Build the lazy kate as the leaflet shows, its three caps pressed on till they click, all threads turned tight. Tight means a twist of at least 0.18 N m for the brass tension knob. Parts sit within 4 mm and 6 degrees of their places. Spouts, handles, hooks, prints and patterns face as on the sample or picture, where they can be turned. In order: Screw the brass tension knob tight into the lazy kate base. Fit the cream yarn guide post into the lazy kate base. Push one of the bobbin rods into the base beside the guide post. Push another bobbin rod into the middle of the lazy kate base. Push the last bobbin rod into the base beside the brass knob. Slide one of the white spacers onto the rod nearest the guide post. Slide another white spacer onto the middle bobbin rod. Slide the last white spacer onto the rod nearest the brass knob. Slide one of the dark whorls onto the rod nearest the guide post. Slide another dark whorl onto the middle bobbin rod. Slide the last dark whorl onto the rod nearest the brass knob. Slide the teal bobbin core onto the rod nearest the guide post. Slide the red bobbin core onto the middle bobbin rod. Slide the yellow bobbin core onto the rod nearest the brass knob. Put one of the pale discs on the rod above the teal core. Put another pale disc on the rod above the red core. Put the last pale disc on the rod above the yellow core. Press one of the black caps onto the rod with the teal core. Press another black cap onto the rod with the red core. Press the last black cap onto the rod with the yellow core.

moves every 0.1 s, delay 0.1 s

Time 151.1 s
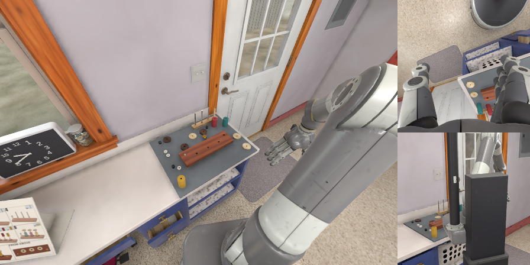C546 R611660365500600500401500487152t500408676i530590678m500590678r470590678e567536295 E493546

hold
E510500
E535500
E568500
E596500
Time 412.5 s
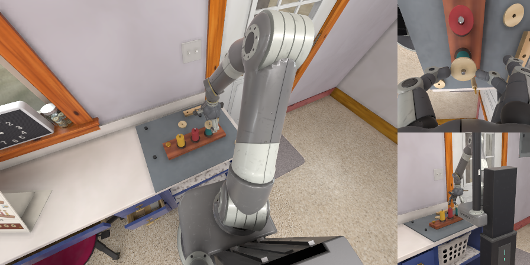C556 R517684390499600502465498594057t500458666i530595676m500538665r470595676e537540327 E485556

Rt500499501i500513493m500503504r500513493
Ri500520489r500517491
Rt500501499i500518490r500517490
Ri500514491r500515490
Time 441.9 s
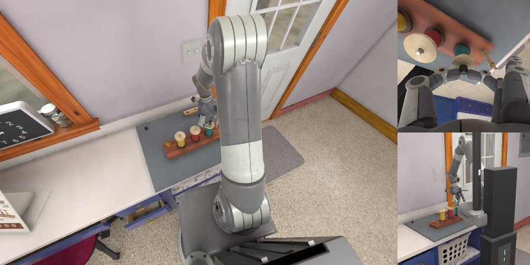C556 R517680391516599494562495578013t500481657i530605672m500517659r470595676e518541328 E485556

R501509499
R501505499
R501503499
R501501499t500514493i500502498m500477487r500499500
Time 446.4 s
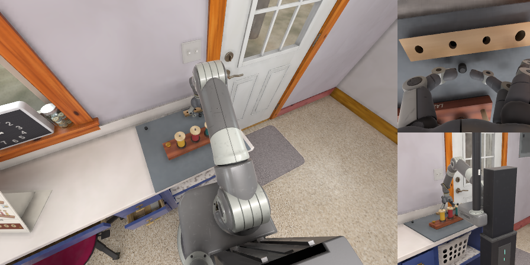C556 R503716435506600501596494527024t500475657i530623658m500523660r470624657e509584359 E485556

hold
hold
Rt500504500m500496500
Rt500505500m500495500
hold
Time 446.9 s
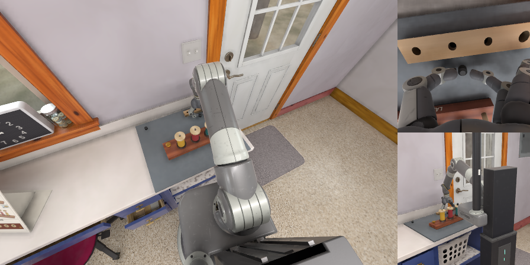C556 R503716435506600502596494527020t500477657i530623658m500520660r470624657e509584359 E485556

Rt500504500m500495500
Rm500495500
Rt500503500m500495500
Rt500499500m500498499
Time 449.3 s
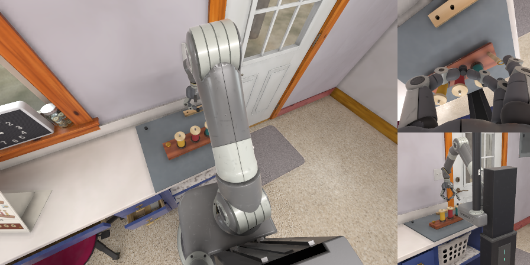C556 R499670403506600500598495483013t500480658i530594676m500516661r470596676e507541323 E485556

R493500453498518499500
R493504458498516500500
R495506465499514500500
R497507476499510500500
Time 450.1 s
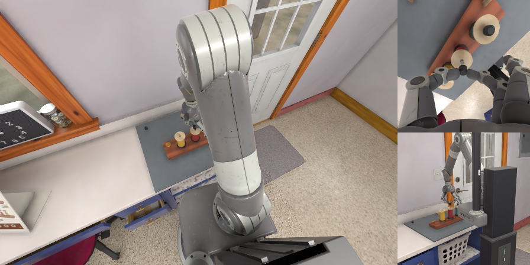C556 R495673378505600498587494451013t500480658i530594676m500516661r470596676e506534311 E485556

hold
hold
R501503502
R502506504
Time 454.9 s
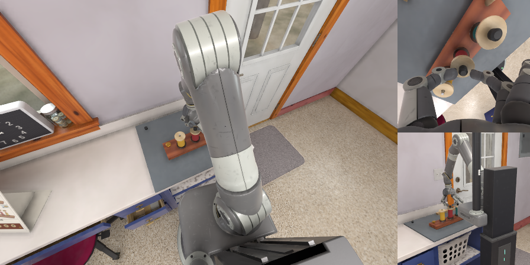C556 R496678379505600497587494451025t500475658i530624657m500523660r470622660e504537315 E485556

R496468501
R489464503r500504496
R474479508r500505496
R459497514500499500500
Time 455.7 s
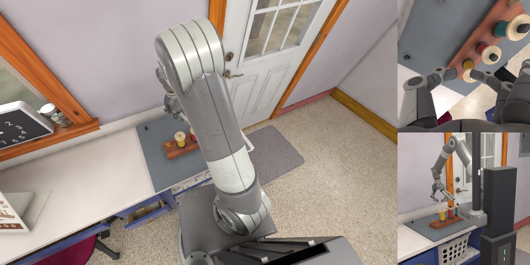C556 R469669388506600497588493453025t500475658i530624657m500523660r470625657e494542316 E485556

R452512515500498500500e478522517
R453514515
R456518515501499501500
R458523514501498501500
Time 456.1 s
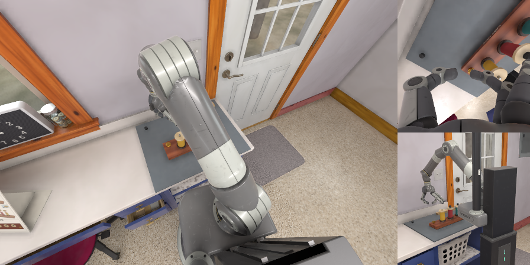C556 R446677395506600497589493455025t500475658i530624657m500523660r470625657e483553324 E485556

R461529512
R463533512500499501500
R464535512
R465535512501499501500
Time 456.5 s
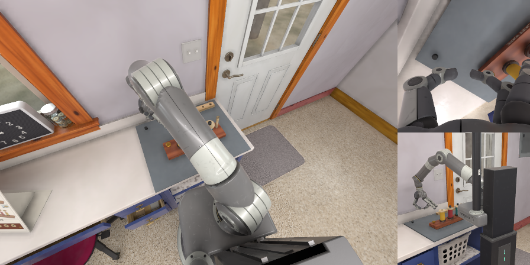C556 R431690400507600496590492457025t500475658i530624657m500523660r470625656e472570331 E485556

R465535511
R466533511501499501500
R471529510501499501500
R477524508501499501500
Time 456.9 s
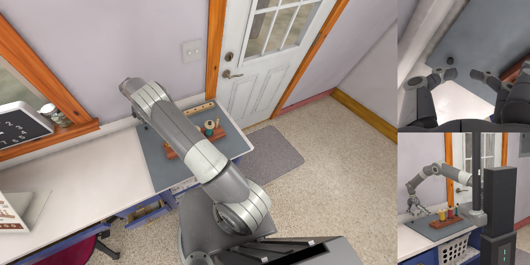C556 R415705405507600497591492458025t500475658i530624657m500523660r470625657e465591336 E485556

R484517506
R490511504
R495505502
hold
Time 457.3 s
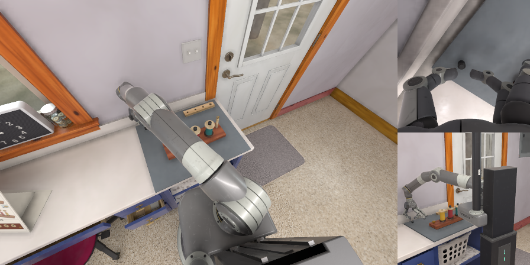C556 R411709406506600497591493458025t500475658i530624657m500523660r470625657e463600337 E485556

hold
hold
hold
R500507500
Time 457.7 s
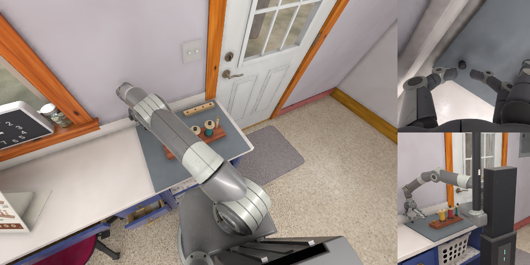C556 R411709406506600497591493458025t500475658i530624657m500523660r470625657e463600337 E485556

R500515500
R500517500
R500512500
R500506500
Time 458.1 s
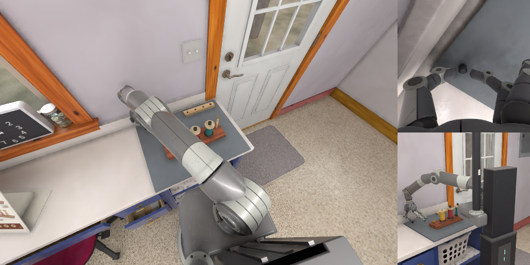C556 R411716406506600497591493459025t500475658i530624657m500523660r470625656e462604338 E485556

hold
hold
Rt500504500m500496500
Rt500505500m500495500
hold
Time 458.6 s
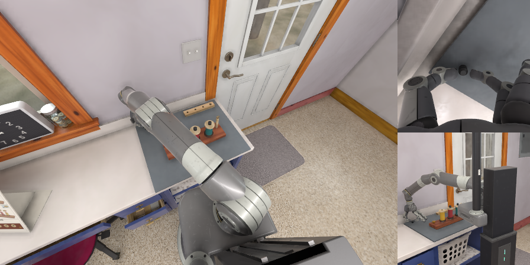C556 R411716406506600497591493458020t500477658i530624657m500521660r470625656e462605338 E485556

Rt500504500m500495500
Rt500503500m500495500
Rt500503500m500495500
Rt500500499m500498499r500499501
Rt500501498i500496503m500496497r500495504
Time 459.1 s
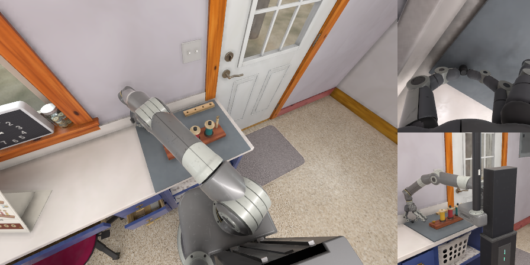C556 R411716406506600497591494458013t500480659i530624657m500517661r470625657e462605338 E485556

Ri500495505r500493506
Rt500504498i500493506m500494497r500493506
Ri500493506m500495498r500494505
Ri500495504m500494498r500494505
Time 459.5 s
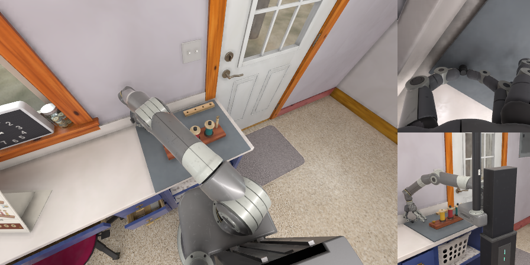C556 R411716406506600497591493458013t500480658i530618663m500516660r470618663e462605338 E485556

Rr500494504
R501498500t500505498i500498501m500492497r500495504
R501490500i500497502m500492496r500495503
R502480498t500506497i500495503m500491495r500494503
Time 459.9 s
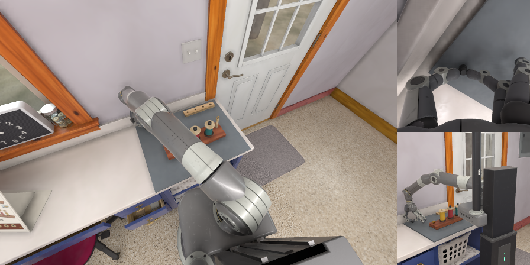C556 R411714406506600497591494458013t500480658i530614666m500516660r470612667e463603338 E485556

R512470492i500493504m500490495r500496503
R523465486500501500500t500507497i500493505m500489495r500494504
R530463482500503500500i500492505m500488494r500492504
R532464480499503500500t500508496i500492505r500496502
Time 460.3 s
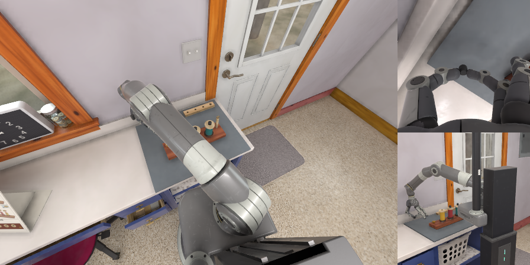C556 R419700401505600498590494457013t500480658i530606671m500516661r470604672e466582333 E485556

R532465480499503499500i500495503m500487493r500496502e520451485
R534465481500503499500i500496502r500494503
R534465480499502499500
R534466479499502499500
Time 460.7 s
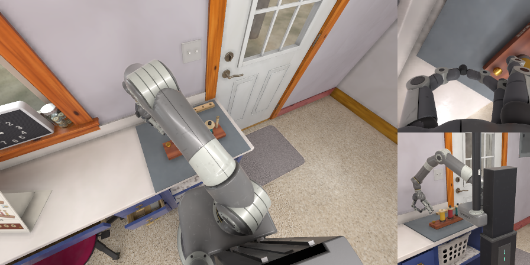C556 R436683391505600498588495453013t500480658i530600674m500516661r470597676e475560325 E485556

R536471478499503499500i500497501r500497501
R539476477499504499500
R541483476499504499500
R542489475499503499500i500497501
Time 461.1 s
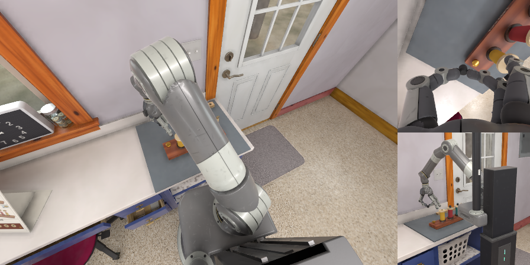C556 R453673380505600497586495448013t500480658i530597675m500516661r470594676e486545315 E485556

R544492474499503499500
R543494475499504499500
R537496478
R529498482500502499500
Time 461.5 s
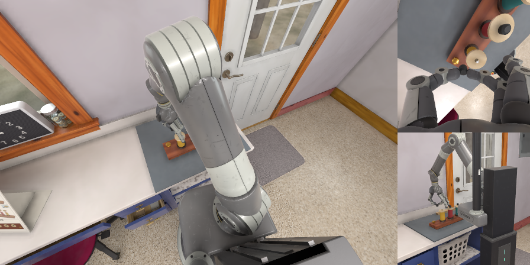C556 R469671371505600497583494445013t500480658i530595676m500516661r470594676e496536307 E485556

R518503489500502499500
R509507494
R503506498
R501502500
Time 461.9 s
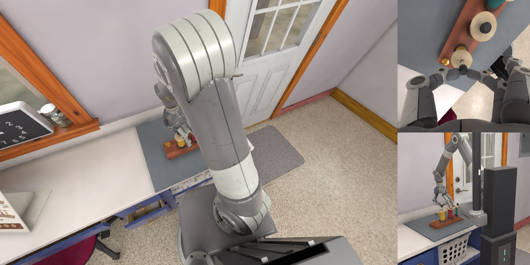C556 R474673367505600497582494444013t500480658i530595676m500516661r470594676e499534305 E485556

hold
hold
hold
R500503502
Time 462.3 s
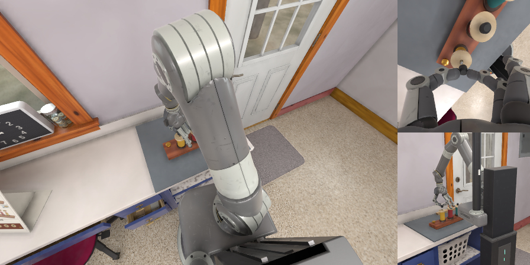C556 R474673367505600497582494444013t500480658i530595676m500516661r470594676e498534305 E485556

R501506503
R501507504
R500506503
R500505501
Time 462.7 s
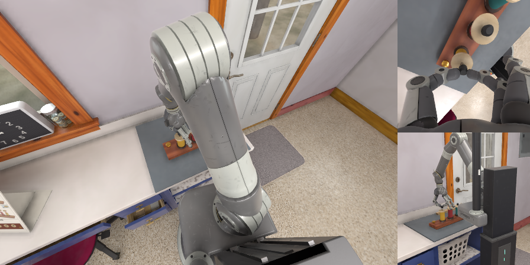C556 R474676369505600497582494444013t500480658i530595676m500516661r470594676e497536308 E485556

R500504500
R501504500
R501504500
R500505500
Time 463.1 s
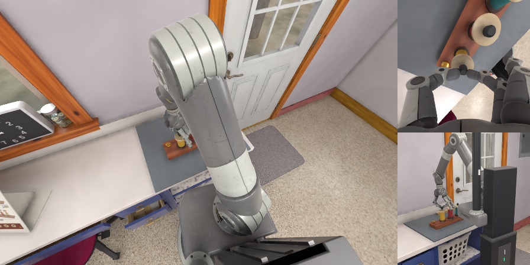C556 R474678369505600497582494444013t500480658i530595676m500516661r470594676e496537309 E485556

R500504500
R500502500
hold
hold
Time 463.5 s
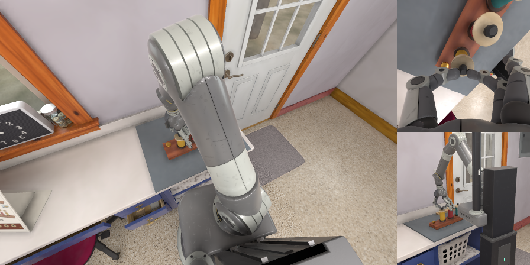C556 R474679369505600497582494444013t500480658i530595676m500516661r470594676e496537309 E485556

R500503500t500512494i500503499m500480488r500503499
R500506500t500518490m500472481
R500507500t500518489i500501499m500471480r500501499
R501509500i500499500r500499500
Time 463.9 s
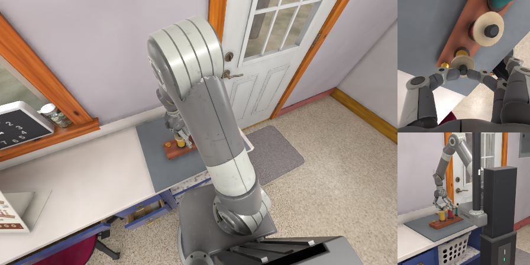C556 R474680369505600497582494444013t500480658i530596675m500517660r470596675e495538310 E485556

R501512499i500498501
R500514499m500471481r500499501
hold
hold
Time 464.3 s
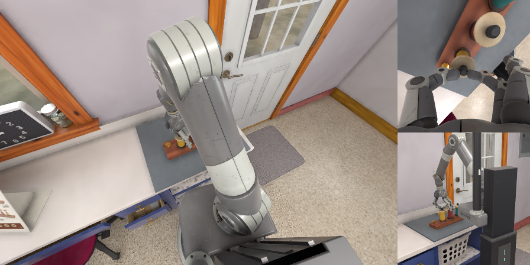C556 R474680370505600498582495444013t500480657i530595676m500517659r470595676e495538311 E485556

hold
R502509498
R501505498
R501503499
R501501499t500514493m500477488
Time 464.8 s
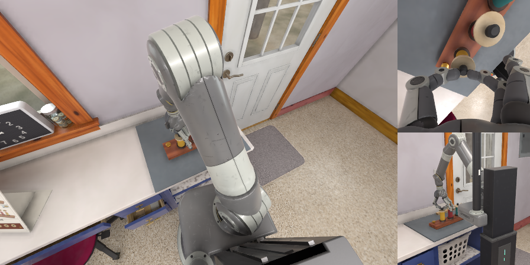C556 R474680369505600497582494444013t500480657i530595676m500517660r470595676e495538310 E485556

Rt500505498m500492497
R500502500t500499500m500501500
Rt500498499m500502499
Rt500496499m500504499
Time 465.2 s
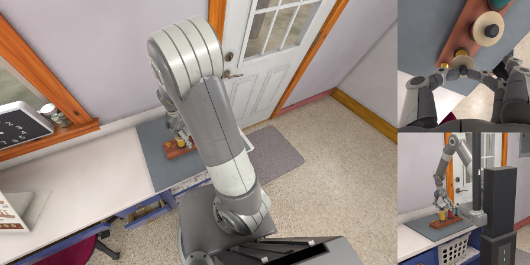C556 R474680369505600497582494444014t500480657i530595676m500517659r470595676e495538310 E485556

Rt500495500m500505500
Ri500502499r500502499
Ri500515492m500503501r500515492
Rt500499501i500519489r500520488
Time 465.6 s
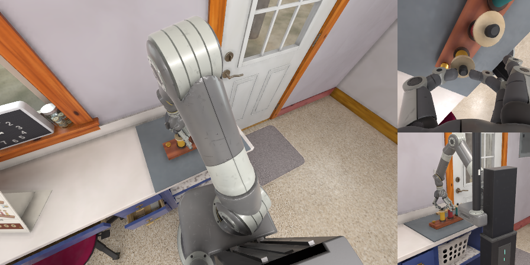C556 R474680369505600497582494444023t500476657i530598675m500522659r470598675e495538310 E485556

Ri500519488r500520487
Ri500516489r500516489
Ri500512491r500511491
Ri500508493r500507494
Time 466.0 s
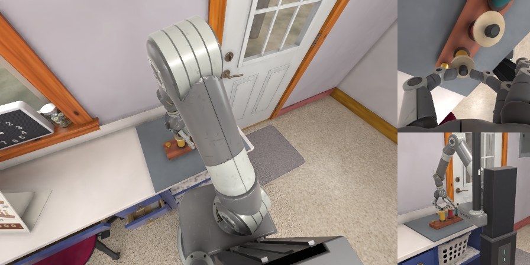C556 R474680369505600497582494444024t500475658i530622659m500522660r470622660e495538310 E485556

Rr500503497
Ri500503497r500505496
R500499500i500503497r500505496
R500492500i500503497r500505496
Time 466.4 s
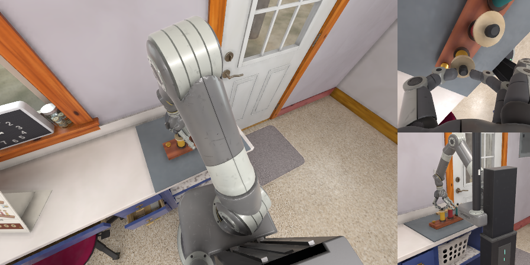C556 R474680369505600497582494444024t500475658i530620661m500522660r470624658e495538310 E485556

R500484499i500503497
R501473496i500503497r500501499
R503467491t500496500i500503497m500504500
R506471480t500490500m500511500
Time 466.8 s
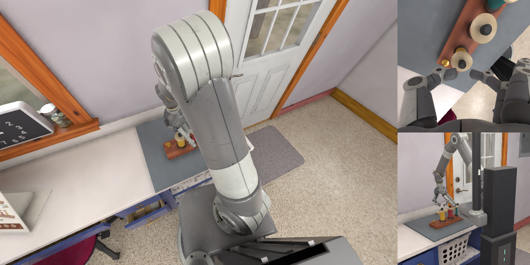C556 R475669367505600497582494444025t500475658i530618663m500523660r470625657e500533303 E485556

R508480470i500507494m500510500
R508487470
R507490475i500507494
R504494483
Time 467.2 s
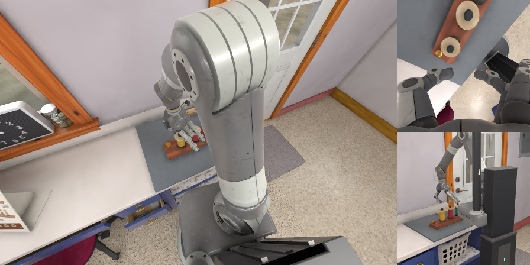C556 R478662355505600497582494444043t500466658i530624658m500533660r470625657e509527292 E485556

R503496490
R501498495
hold
hold
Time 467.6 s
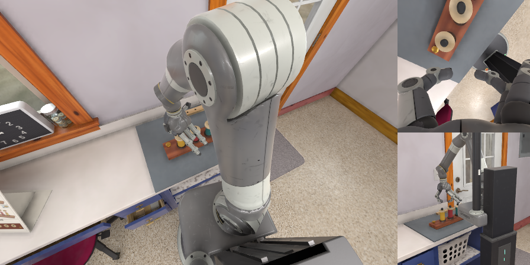C556 R479661352505600497582494444044t500465658i530625657m500533660r470625657e511526290 E485556

hold
hold
hold
hold
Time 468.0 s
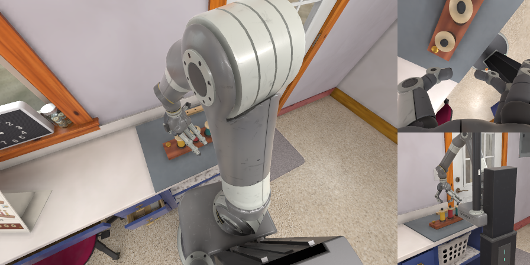C556 R479661352505600497582494444044t500465658i530625657m500533660r470625657e511526290 E485556

hold
hold
hold
hold
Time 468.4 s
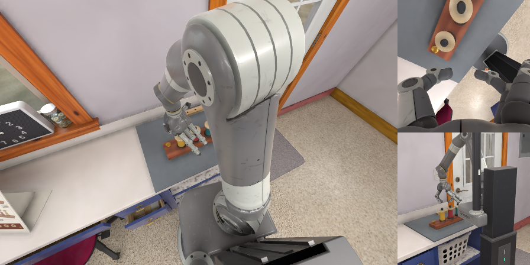C556 R479661352505600497582494444044t500465658i530625657m500533660r470625657e511526290 E485556

done
